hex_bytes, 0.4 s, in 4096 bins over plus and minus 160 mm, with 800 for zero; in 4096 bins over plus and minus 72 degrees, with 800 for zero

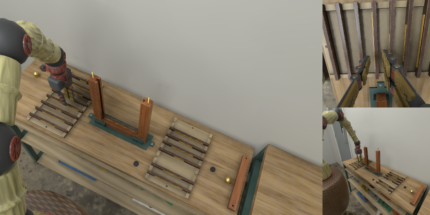R -315 1031 696, 0 100 -1, 41 1 91, 27. Base. Camera 1103, 10 83 55, 99 -12 0

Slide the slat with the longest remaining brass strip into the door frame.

8007F584D800800800CB1800800800
